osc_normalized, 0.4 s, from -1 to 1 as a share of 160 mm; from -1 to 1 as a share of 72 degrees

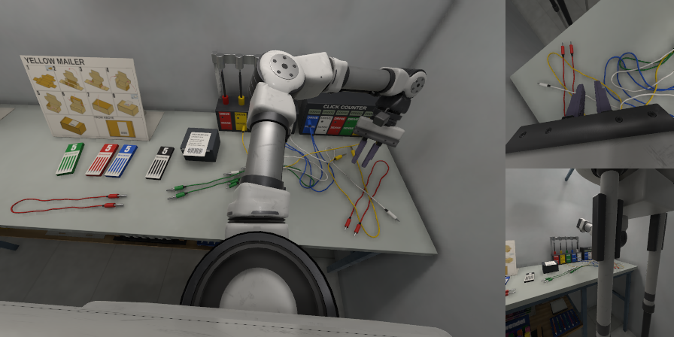R 620 -298 129, -45 22 -87, 44 90 0, 19. Base. Head 4 54. Camera 243 4 584, 59 4 -81, 6 -100 0

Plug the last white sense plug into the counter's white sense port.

[-0.307, -0.353, -0.008, 0.000, 0.004, 0.552, 0.66, 0.000, 0.000, 0.000, 0.000, 0.000]
